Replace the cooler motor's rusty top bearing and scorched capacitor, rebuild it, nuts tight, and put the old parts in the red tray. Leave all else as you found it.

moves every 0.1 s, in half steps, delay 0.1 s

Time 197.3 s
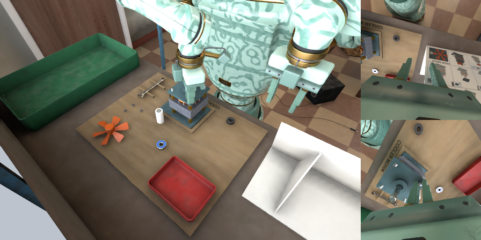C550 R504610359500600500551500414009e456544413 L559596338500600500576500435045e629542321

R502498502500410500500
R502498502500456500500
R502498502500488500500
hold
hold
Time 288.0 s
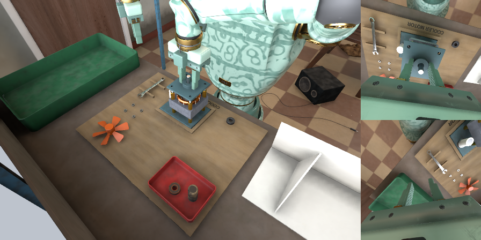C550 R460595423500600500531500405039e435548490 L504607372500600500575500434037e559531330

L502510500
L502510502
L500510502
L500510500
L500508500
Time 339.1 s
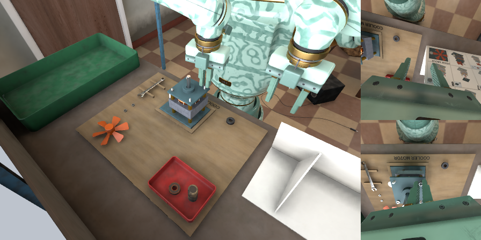C550 R516607373500600500588500452009e458539414 L559595338500600501575500434052e629543321

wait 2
R500500500
R500502500
R500504500
R500506500
R500506500
R500508502
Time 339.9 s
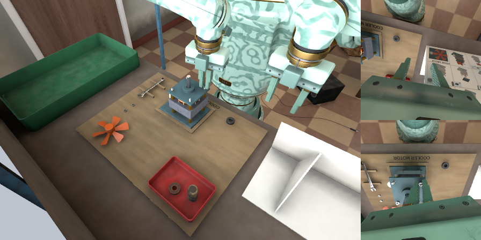C550 R516609373500600500588500452009e458540413 L559595338500600501575500434052e629543321

R500508502
hold
R500500500
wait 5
R500500502500548500500
R500500502500596500500
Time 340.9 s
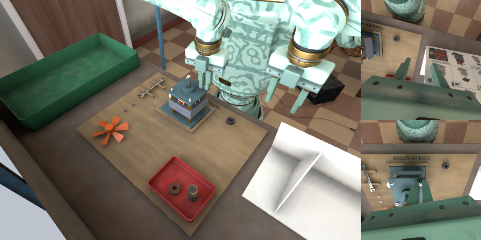C550 R516609373500600500586500449009e457541413 L559595338500600500575500434052e629543321

R500500500500616500500
R500500500498618500500
R500500500498616500500
R500500500500616500500
R500500500500616500500
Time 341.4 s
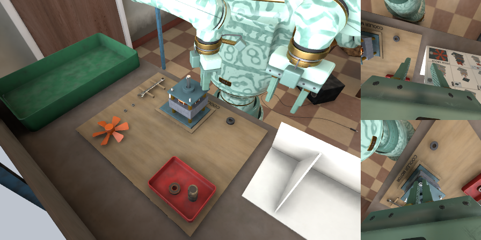C550 R516609373500600500497500400009e457543413 L559595338500600500575500434052e629543321

R500500500498616500500
R500500500498616500500e491524498
R500500500498618500500
R500500500500618498500
R500500500498616498500
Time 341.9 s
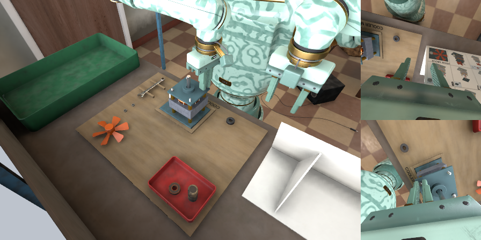C550 R516609373499600500410500456009e455549412 L559595338500600500575500434052e629543321

R500500500498616500500
R500500500500616500500
R500500500500616500500
R500500500500616500500
R500500500500616500500
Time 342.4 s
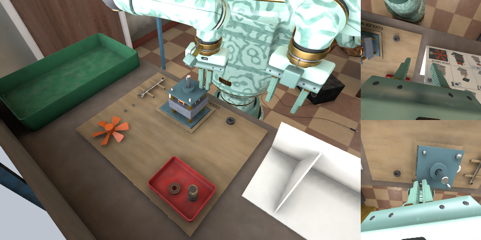C550 R516610373500600500418500558009e454554411 L559595338500600501575500434052e629543321

R500500500500618500500
R500500500500618500500
R500500500500616500500e499534494
R500500500498616500500
R500500500498616500500
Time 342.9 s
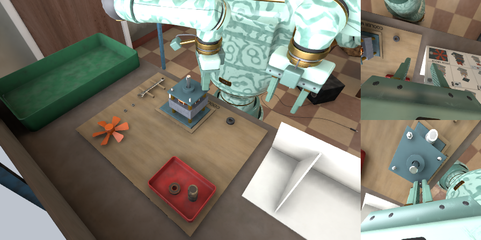C550 R516610373500600500523500597009e454562409 L559595338500600500575500434052e629543321

R500500500500616500500
R500500500500608498500
R500500500500568498500
R500500500500526500500
hold
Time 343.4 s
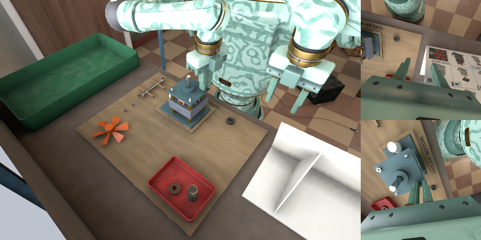C550 R516610373500600500583500556009e455568409 L559595338500600500575500434052e629543321

hold
R500500500498498500510
R500500500498498500509
R500500502500492500500
R500498502500452500500
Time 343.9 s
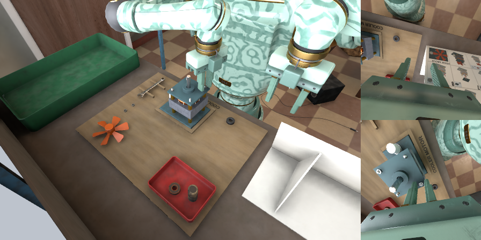C550 R516610373500600500582500557018e455567409 L559595338500600501575500434052e629543321

R500498502500408500500
R500498502500386502500
R500500500500382502500
R500500500500382500500
R500498502502384500500e501478504
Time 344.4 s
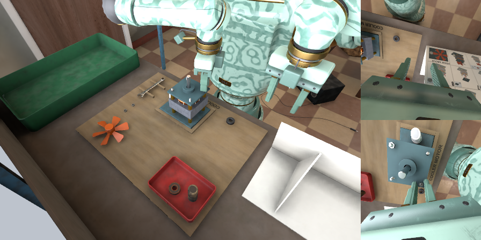C550 R516610373499600500508500600018e454559410 L559595338500600501575500434052e629543321

R500498502500382500500
R500500502500382500500
R500500500500382500500
R500498500500384500500
R500498502500384500500
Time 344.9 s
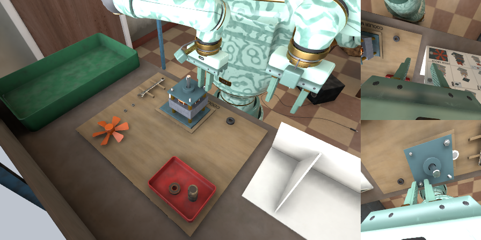C550 R516610373500600500415500553018e455553411 L559595338500600501575500434052e629543321

R500498502500382500500
R500500500500382500500
R502498500500382500500
R500498502500382500500
R500498502500382500500
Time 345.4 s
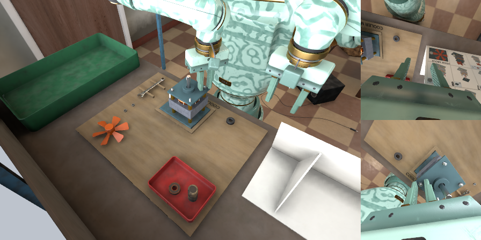C550 R516610373500600500414500449018e456546412 L559595338500600501575500434052e629543321

R500500500500382500500
R500500500500384500500
R500498500500384500500
R500498502500382500500
R500500502500382500500
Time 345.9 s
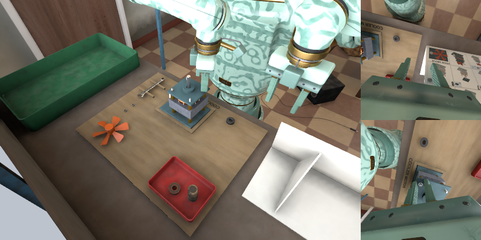C550 R516610373500600500504500400018e457542413 L559595338500600501575500434052e629543321

R502500502500382500500
R500498500500382502500
R500498500500390502500
R500498502500430500500
hold
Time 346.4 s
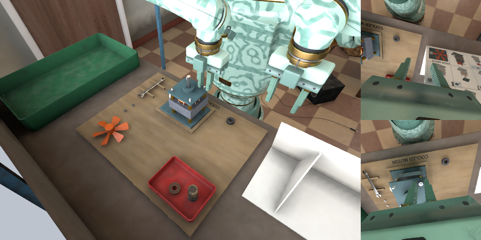C550 R516610373500600500589500455018e458539414 L559595338500600501575500434052e629543321

R500500500
hold
R502500500500500500500
hold
R500498502500500500482
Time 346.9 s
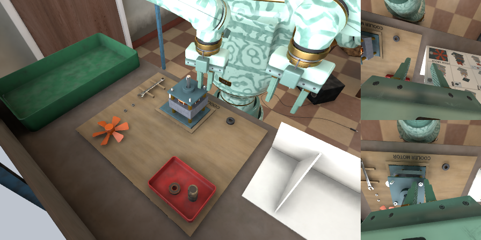C550 R516610373500600500590500457018e458539413 L559595338500600501575500434052e629543321

hold
hold
hold
R500500502500526500500
R500500502500572500500e495516497
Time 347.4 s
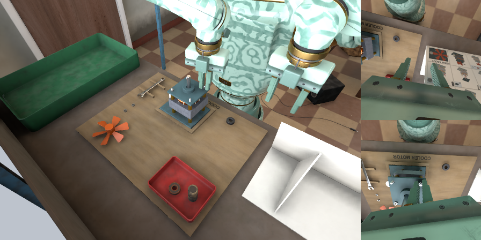C550 R516610373500600500587500450009e458539413 L559595338500600501575500434052e629543321

R500500502500606500500
R500500500500616500500
R500498500500618500500
R500498500498618500500
R500498500498618498500
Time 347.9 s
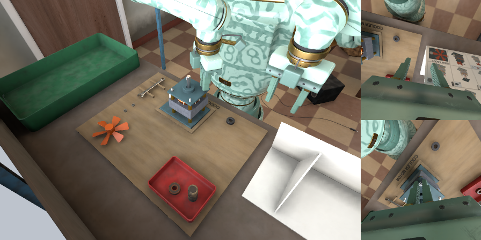C550 R516610373499600500501500400009e457543413 L559595338500600500575500434052e629543321

R500498500498618498500
R500498500500618500500
R500498500500618500500
R500498500498618500500
R500498500498618500500
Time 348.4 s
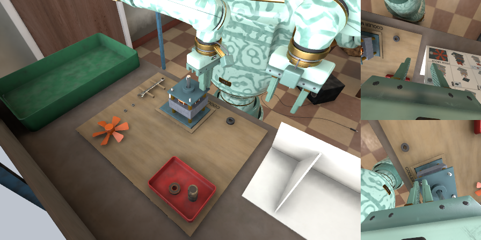C550 R516610373500600500407500463009e456547412 L559595338500600500575500434052e629543321

R500498500498618500500
R500498500500616500500e497526494
R500498500500616500500
R500498500498618500500
R500498500498618500500
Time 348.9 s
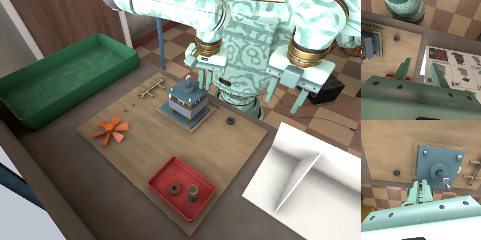C550 R516610373500600500424500565009e455553411 L559595338500600501575500434052e629543321

R500498500500618500500
R500498500500618500500
R500498500500618500500
R500498500500618500500
R500498500498618500500e499536496
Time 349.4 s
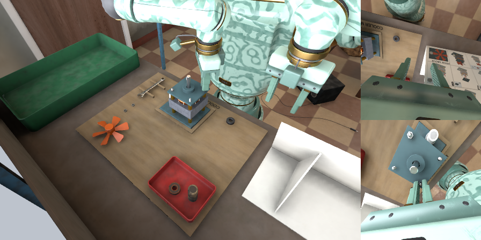C550 R516610373500600500523500597009e454560410 L559595338500600501575500434052e629543321

R500498500498618500500
R500498500500616498500
R500498500500590498500
R500498500500546500500
hold
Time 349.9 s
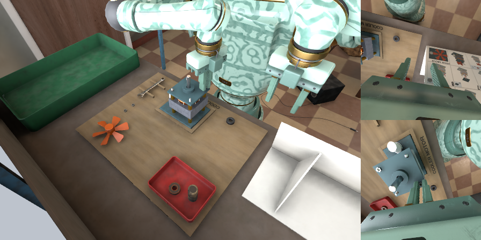C550 R516610373500600500583500556009e455567409 L559595338500600501575500434052e629543321

hold
R500498500500498500510
R500498500500498500509
hold
R500498502
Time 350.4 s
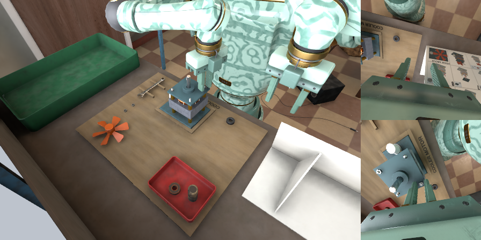C550 R516610372500600500583500556018e455567409 L559595338500600501575500434052e629543321

R500498502500492500500
R500500502500452500500
R500500502500408500500
R500498502500386500500
R500498502500382500500
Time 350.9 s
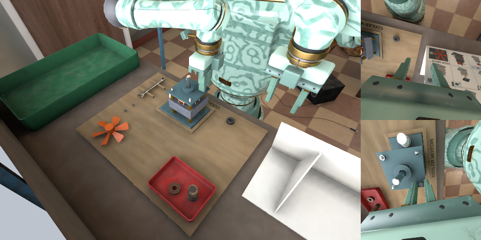C550 R516610373500600500540500592018e454562410 L559595338500600501575500434052e629543321

R500500502500382500500
R500500500500382500500
R500498500500382500500
R500498500500382500500
R500498502500382500500
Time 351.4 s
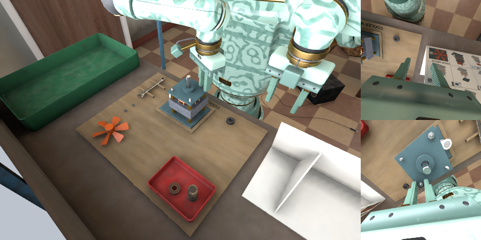C550 R516610373500600501437499578018e455554411 L559595338500600501575500434052e629543321

R500498502498382500500
R500500500500384500500e501482504
R500500500500384500500
R502498500500382500500
R502498502500382500500
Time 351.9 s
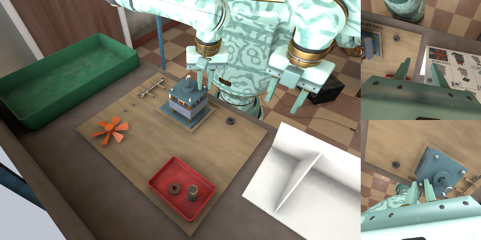C550 R516610373500600500402500480018e455548412 L559595338500600501575500434052e629543321

R500498502500382500500
R500498502500382500500
R500500500500382500500
R500500500500382500500
R500498500500382500500
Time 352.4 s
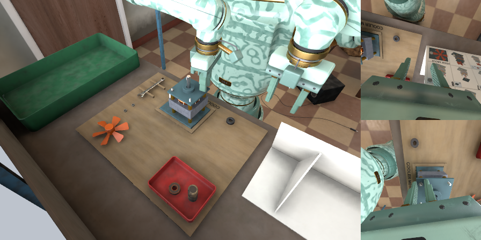C550 R516610373500600500473500404018e457543413 L559595338500600501575500434052e629543321

R500498502500382500500
R500500502500384500500
R500500502500384502500
R500498500500382502500
R502498500500390500500
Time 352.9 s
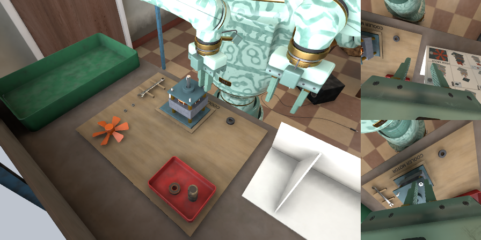C550 R516610373500600500572500431018e458540413 L559595338500600501575500434052e629543321

R500498502500430500500
R500500502500474500500
hold
hold
R500498500500500500482
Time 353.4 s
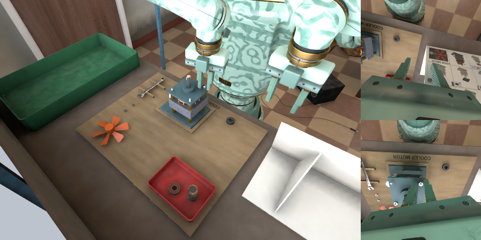C550 R516610373500600500590500457018e458539414 L559595338500600501575500434052e629543321

hold
hold
hold
R500500502500508500500
R500500502500550500500
R500500502500592500500e494514499
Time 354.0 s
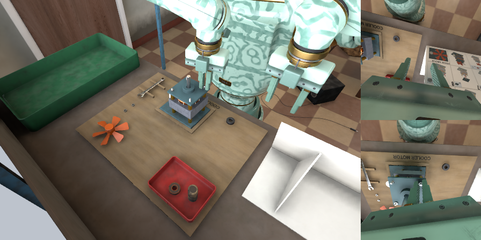C550 R516610373500600500587500451009e458539413 L559595338500600500575500434052e629543321

R500500500500612500500
R500500500500618500500
R500500500500618500500
R500500500500618500500
R500500500498618500500
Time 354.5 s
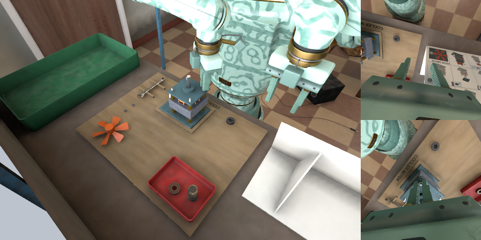C550 R516610373500600501490501400009e457543413 L559595338500600500575500434052e629543321

R500500500498618500500
R500500500498618500500
R500500500500618500500e495524495
R500500500500618500500
R500500500498618500500
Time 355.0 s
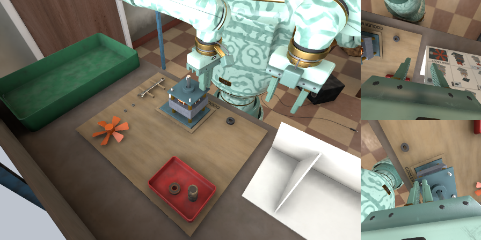C550 R516610373500600501412500453009e456548412 L559595338500600500575500434052e629543321

R500500500498618500500
R500500500498616500500
R500500500498616500500
R500500500500618500500
R500500500500618500500
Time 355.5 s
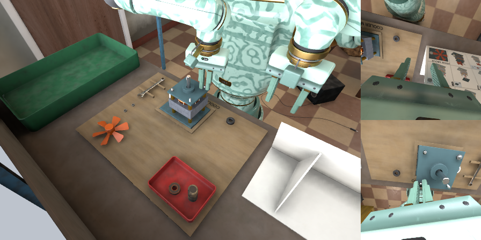C550 R516610373500600500417499556009e455553411 L559595338500600500575500434052e629543321

R500500500500618500500
R500500500498618500500e495534497
R500500500498618500500
R500500500500618500500
R500500500500618498500
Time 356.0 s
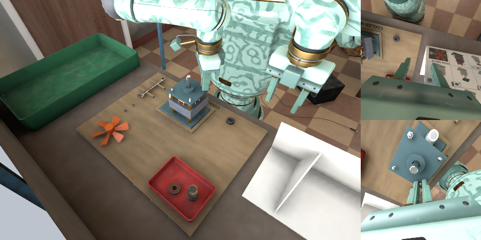C550 R516610373499600500512500599009e454561410 L559595338500600501575500434052e629543321

R500500500500618498500
R500500500500610500500
R500500500500568500500
R500500500500524500500
hold
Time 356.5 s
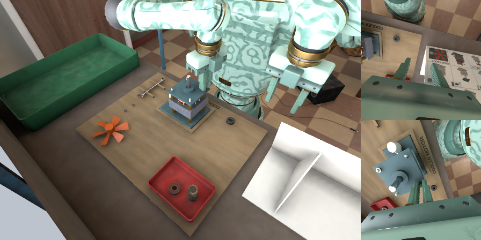C550 R516610373500600500582500557009e455566409 L559595338500600500575500434052e629543321

hold
R500500500500500500510
R500500500500500500509
hold
hold
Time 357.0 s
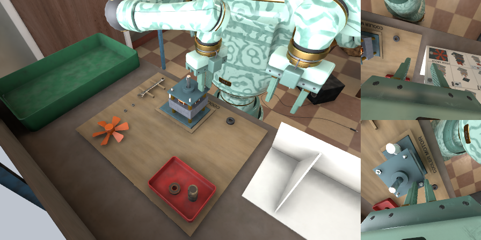C550 R516610373500600501583500556018e455566409 L559595338500600501575500434052e629543321

R500498502498474500500
R500498502500428500500
R500498502500394500500
R500500502500384500500
R500500502500382500500
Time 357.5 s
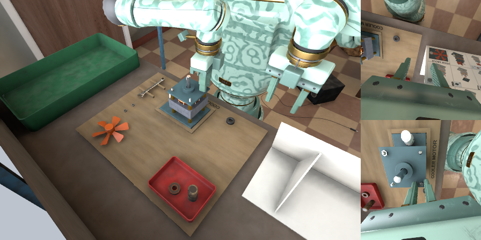C550 R516610373500600500519500598018e454561410 L559595338500600501575500434052e629543321

R500498502500382500500
R500498500500382500500
R500498500500382500500
R500500500500382500500
R500500500500384500500e504482501
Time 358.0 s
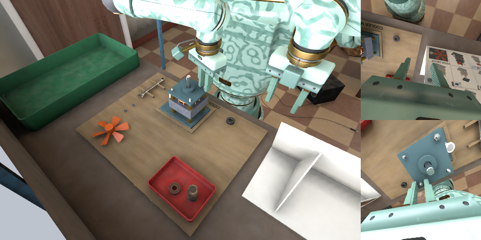C550 R516610373500600500429500570018e455553411 L559595338500600501575500434052e629543321

R500498502500384500500
R500498502500382500500
R500500502500382500500
R502498500500382500500
R500498500500382500500
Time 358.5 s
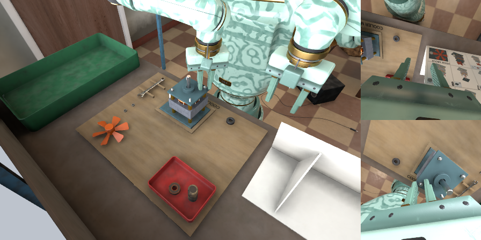C550 R516610373500600501405500469018e456547412 L559595338500600500575500434052e629543321

R500498500500382500500
R500500502500382500500
R500500502500382500500
R500500502500384500500
R500498500500384500500
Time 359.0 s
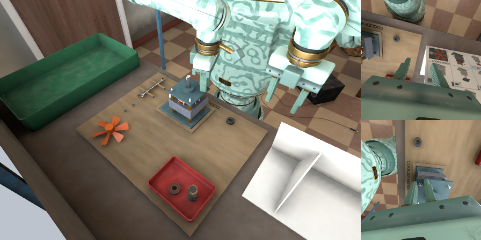C550 R516610373500600500494500400018e457543413 L559595338500600501575500434052e629543321

R500498500500382500500
R500498500502382500500
R502500502502382500500
R502500502500382500500
R500498502500408500500
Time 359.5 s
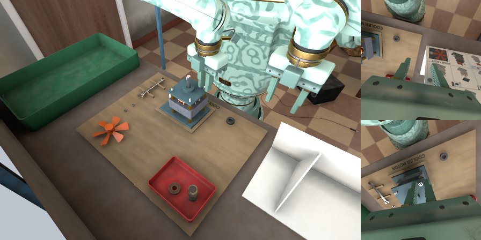C550 R516610373500600500580500439018e458540413 L559595338500600501575500434052e629543321

R500498500500454500500
hold
hold
R500500502
hold
hold
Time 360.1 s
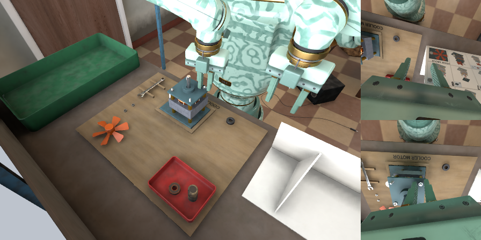C550 R516610373500600500590500457018e458539413 L559595338500600501575500434052e629543321

R500500502
hold
hold
R500498502500500500482
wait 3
R500500500500508500500
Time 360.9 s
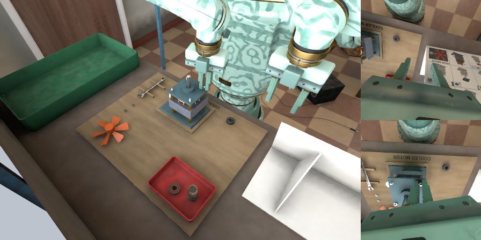C550 R516610373500600500590500456009e458539413 L559595338500600501575500434052e629543321

R500500500500548500500
R500500500500592500500e495516497
R500500500500614500500
R498500502500618500500
R498500502498618500500
